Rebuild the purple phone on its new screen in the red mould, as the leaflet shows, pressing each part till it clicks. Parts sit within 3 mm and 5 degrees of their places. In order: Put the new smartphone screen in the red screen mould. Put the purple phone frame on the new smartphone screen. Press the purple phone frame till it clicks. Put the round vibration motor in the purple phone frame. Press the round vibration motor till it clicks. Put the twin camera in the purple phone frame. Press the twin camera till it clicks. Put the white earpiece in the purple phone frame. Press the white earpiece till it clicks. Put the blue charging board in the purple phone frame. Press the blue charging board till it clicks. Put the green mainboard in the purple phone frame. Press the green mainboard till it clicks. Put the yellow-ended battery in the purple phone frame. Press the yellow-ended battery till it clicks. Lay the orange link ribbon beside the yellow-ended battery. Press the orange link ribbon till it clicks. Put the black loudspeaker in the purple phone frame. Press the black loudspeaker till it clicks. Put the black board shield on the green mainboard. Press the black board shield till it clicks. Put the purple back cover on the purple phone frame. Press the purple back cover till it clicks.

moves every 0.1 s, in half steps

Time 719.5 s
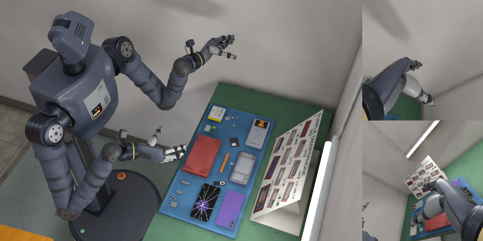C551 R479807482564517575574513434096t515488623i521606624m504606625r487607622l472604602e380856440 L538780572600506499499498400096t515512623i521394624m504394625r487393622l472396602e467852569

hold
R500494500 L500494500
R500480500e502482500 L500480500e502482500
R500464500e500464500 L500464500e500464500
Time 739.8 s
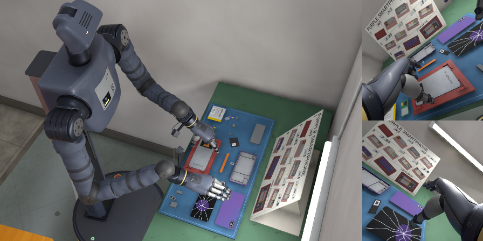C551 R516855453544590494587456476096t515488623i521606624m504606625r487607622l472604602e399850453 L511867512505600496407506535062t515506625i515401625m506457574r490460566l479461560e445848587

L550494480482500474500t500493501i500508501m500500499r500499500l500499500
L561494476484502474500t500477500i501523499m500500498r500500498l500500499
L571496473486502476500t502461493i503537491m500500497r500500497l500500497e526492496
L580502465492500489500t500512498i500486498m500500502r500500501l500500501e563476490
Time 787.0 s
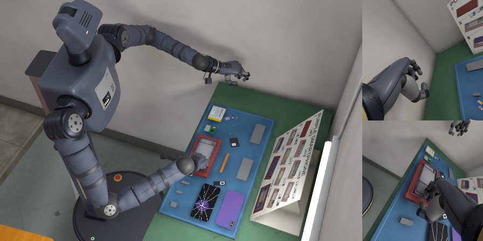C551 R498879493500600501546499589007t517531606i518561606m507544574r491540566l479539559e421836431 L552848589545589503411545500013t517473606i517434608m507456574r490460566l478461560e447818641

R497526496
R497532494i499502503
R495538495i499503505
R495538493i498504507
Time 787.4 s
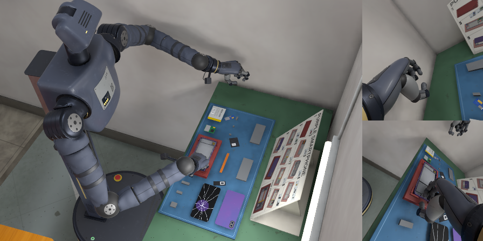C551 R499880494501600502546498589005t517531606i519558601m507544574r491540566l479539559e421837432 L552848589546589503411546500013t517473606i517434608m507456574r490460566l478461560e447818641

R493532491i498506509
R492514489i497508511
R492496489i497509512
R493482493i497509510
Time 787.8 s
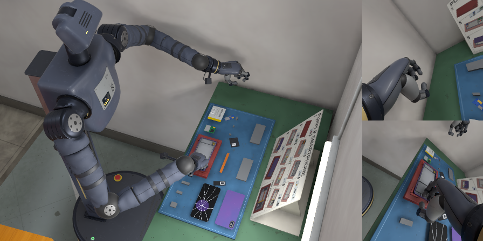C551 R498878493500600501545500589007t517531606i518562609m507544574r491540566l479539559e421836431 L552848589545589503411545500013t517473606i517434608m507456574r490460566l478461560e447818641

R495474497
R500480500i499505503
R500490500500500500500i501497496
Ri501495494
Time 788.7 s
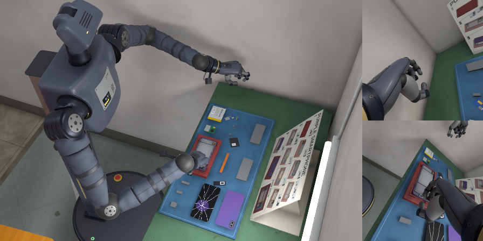C551 R497875492499600500546500589008t517531606i518563608m507544574r491540566l479539559e422836430 L552848589545589503411545500013t517473606i517434608m507456574r490460566l478461560e447818641

Le482540474
R500500500 Le475558459
Le474562449
Le475562441
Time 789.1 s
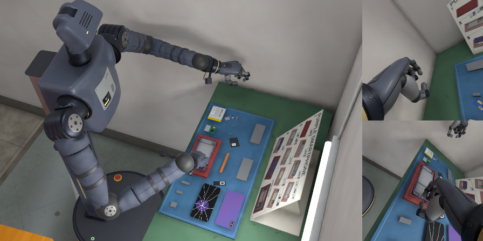C551 R497875492499600500546500589008t517531606i518563608m507544574r491540566l479539559e422836430 L552848589545589503411545500013t517473606i517434608m507456574r490460566l478461560e443828633

Le476560435
Le479556430
Le482550426
Le486546421
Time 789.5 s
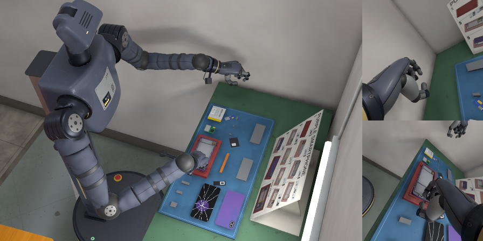C551 R497875492499600500546500589008t517531606i518563608m507544574r491540566l479539559e422836430 L552848589545589503411545500013t517473606i517434608m507456574r490460566l478461560e438840619

Le489542419
Le493532426
hold
hold
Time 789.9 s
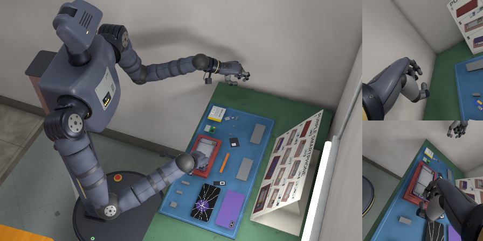C551 R497875492499600500546500589008t517531606i518563608m507544574r491540566l479539559e422835430 L552848589545589503411545500013t517473606i517434608m507456574r490460566l478461560e437847605

hold
hold
R512494484500502490500 L497508494504510499500
R523488466501504480500 L494516487508520501500
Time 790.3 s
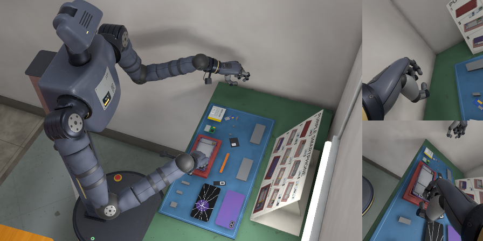C551 R498874491502600500546499589008t517531606i518563608m507544574r491540566l479539559e421835429 L552849589546589503411546503013t517473606i517434608m507456574r490460566l478461560e436846607

R531482451502504471500 L489522483512526502500
R538480444501506465500 L489524481514530502500
R546478434500508464500 L489524479514532502500
R553474425501508465500 L489526479512534502500
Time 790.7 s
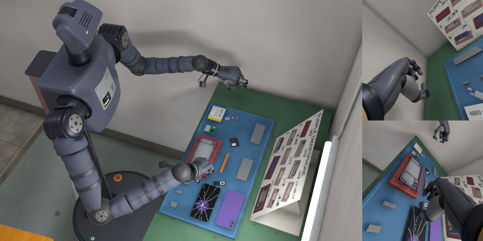C551 R508870479526597500548487587008t517531606i518563608m507544574r491540566l479539559e415834424 L550854585545589503413543526013t517473606i517434608m507456574r490460566l478461560e435842617

R556474420500510472500 L491526479512534502500
R560472420499510478500 L491526481512532502500
R563470421498510484500 L491526481513532504500
R561472422496510490500 L491526481513532506500e523462541
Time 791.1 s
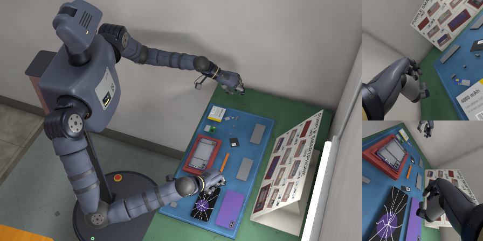C551 R521863462542591497551479583008t517531606i518563608m507544574r491540566l479539559e416830419 L548860580543590501422537551013t517473606i517434608m507456574r490460566l478461560e438834628

R551476435497508496500 L491526481513532508500e530462536
R539482451498506498500 L491524479512532510500
R520490475 L491522483510532515500
R507496493 L493520483511530517500
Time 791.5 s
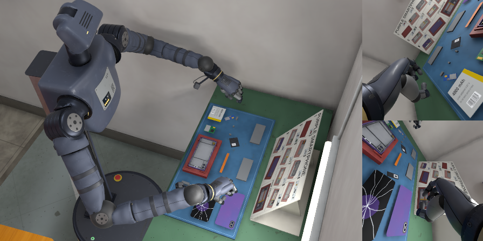C551 R530860451543590494555479581008t517531606i518563608m507544574r491540566l479539559e421827418 L546865576536593500434526571013t517473606i517434608m507456574r490460566l478461560e445826635

R500500500 L493520483509528519500
L493522483507528521500
L494520485507530521500
L493520483507530521500
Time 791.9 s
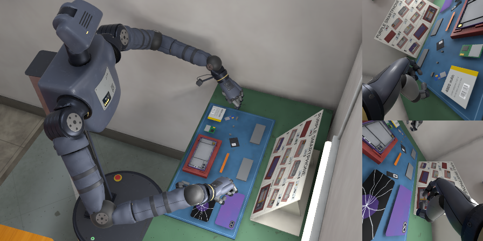C551 R530860451543590494555479581008t517531606i518563608m507544574r491540566l479539559e421827418 L544870573522597500448512585013t517473606i517434608m507456574r490460566l478461560e455821635

L495520483505530519500
L495520483503530520500
L493520483503528520500
L493522483503526520500
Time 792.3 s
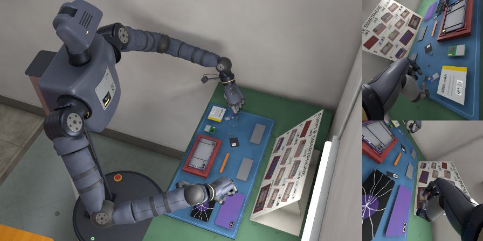C551 R530860451543590494555479581008t517531606i518563608m507544574r491540566l479539559e421827418 L542875569508600500467503594013t517473606i517434608m507456574r490460566l478461560e463821628

L496528486500520514500
L499530492499512508500
L498522498501506504500
hold
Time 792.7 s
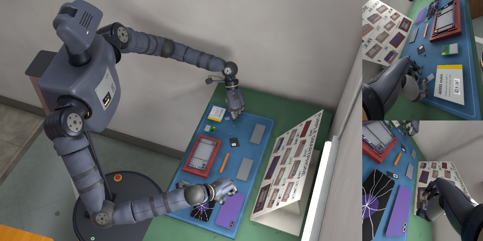C551 R530860451543590494555479581008t517531606i518563608m507544574r491540566l479539559e421827418 L541880567500600500478500597013t517473606i517434608m507456574r490460566l478461560e468822623

hold
hold
hold
L504502501500492500500t500499500
L507504503500484500500
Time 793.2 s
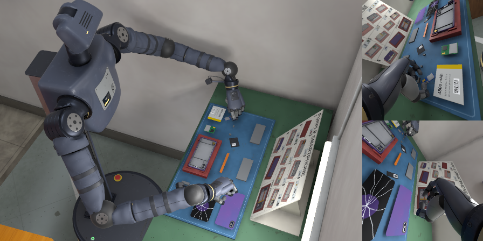C551 R530860451543590494555479581008t517531606i518563608m507544574r491540566l479539559e421827418 L542881567500600500476500597013t517473606i517434608m507456574r490460566l478461560e467822623

L509506505500480500500
L509508505500478498500
L507510503500482498500
L504514501500490500500
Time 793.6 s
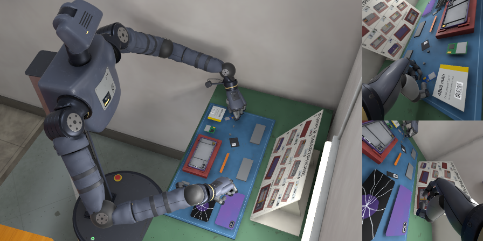C551 R530860451543590494555479581008t517531606i518563608m507544574r491540566l479539559e421827418 L543882568500600500462500592012t517472606i517434608m507456574r490460566l478461560e465823624

L502518500500496500500
L500520500
L498516502i500500501
Lt500496500i500502502
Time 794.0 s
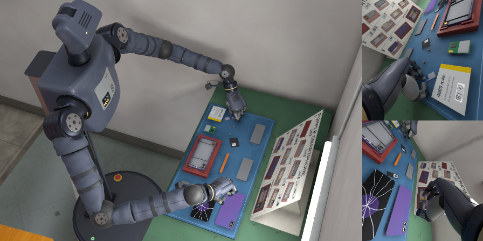C551 R529859451543590494555479581008t517531606i518563608m507544574r491540566l479539559e421827418 L544884568501600499460501592012t517472606i518435606m507456574r490460566l478461560e465824623

Lt500495500i500503502
Li500503502
L497514505t500497500i500503502
Li500503502
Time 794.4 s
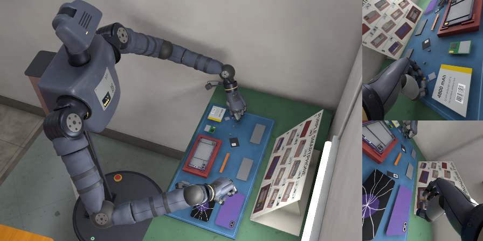C551 R529860451543590494555479581008t517531606i518563608m507544574r491540566l479539559e421827418 L544884567501600499460502592006t517467606i518437606m507456574r490460566l478461560e465824623

Lt500498500i500503502
Lt500498500i500504501
Lt500498500
Lt500498500i500504501
Lt501498500i500499501
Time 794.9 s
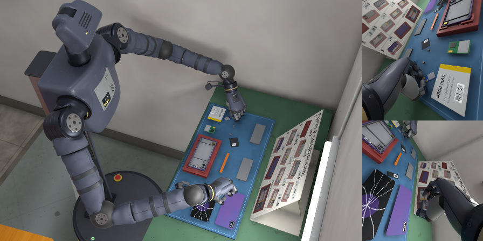C551 R529860451543590494555479581008t517531606i518563608m507544574r491540566l479539559e421827418 L543885567501600499460501592000t517464606i518441607m507456574r490460566l478461560e465824623

hold
Lt500499501
Lt500499501
hold
Lt500499501
Lt500498501
hold
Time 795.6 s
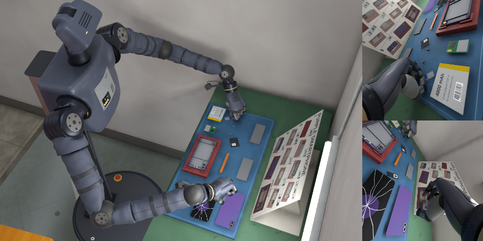C551 R529859451543590494555479581008t517531606i518563608m507544574r491540566l479539559e421827418 L543885568501600499460501592000t518459606i519440607m507456574r490460566l478461560e465824623

Lt500498501
Lt500498501
Lt500501500i500501500
Lt500499498i500504499m500500497r500500498l501500498
Lt501497498i501505499r500500497
Lt500498499i500503499m500500497l501499497
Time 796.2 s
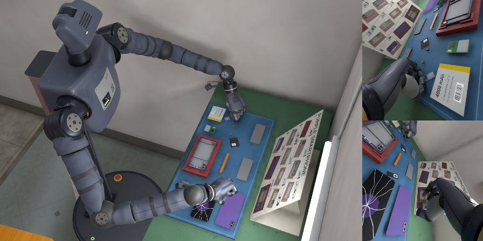C551 R529860451543590494555479581008t517531606i518563608m507544574r491540566l479539559e421827418 L543885568501600499460501592000t518456604i519443606m507456571r490460564l479461558e465825622

Li500501500m500500497r500500497
Lm500500497r500500497l500500498
Lm500500497l500500498
Lr500499498
Ll500499499
